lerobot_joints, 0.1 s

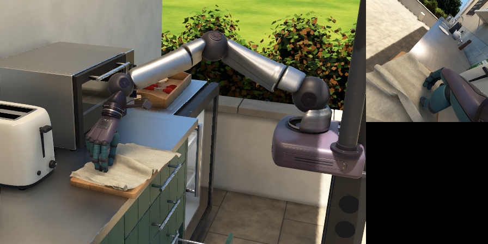R joints 3 70 61 64 -29 46 -50, 591 367 943, -1 2 -100, 7 100 2, 25, tips 15 27 124, 23 67 125, 6 67 125, -10 40 65, -21 40 59. Torso joints 700. Camera 30 1467 1535, 27 -90 -35, -95 -30 3
{"j1.pos": 3.4, "j2.pos": 69.6, "j3.pos": 61.3, "j4.pos": 64.5, "j5.pos": -28.5, "j6.pos": 46.2, "j7.pos": -49.8, "grip.pos": 26, "thumb_x.pos": 14.9, "thumb_y.pos": 27.5, "thumb_z.pos": 123.8, "index_x.pos": 23.3, "index_y.pos": 67.4, "index_z.pos": 125.2, "middle_x.pos": 6.5, "middle_y.pos": 67.5, "middle_z.pos": 125.1, "ring_x.pos": -10.1, "ring_y.pos": 40.5, "ring_z.pos": 64.9, "little_x.pos": -21.4, "little_y.pos": 39.7, "little_z.pos": 58.7, "t1.pos": 700.5}

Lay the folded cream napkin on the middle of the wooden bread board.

{"j1.pos": 3.4, "j2.pos": 69.5, "j3.pos": 61.3, "j4.pos": 64.5, "j5.pos": -28.5, "j6.pos": 46.3, "j7.pos": -49.9, "grip.pos": 31, "thumb_x.pos": 15.0, "thumb_y.pos": 22.3, "thumb_z.pos": 124.9, "index_x.pos": 23.3, "index_y.pos": 67.7, "index_z.pos": 125.2, "middle_x.pos": 6.5, "middle_y.pos": 67.7, "middle_z.pos": 125.2, "ring_x.pos": -10.1, "ring_y.pos": 40.5, "ring_z.pos": 65.3, "little_x.pos": -21.4, "little_y.pos": 38.7, "little_z.pos": 59.4, "t1.pos": 700.3}
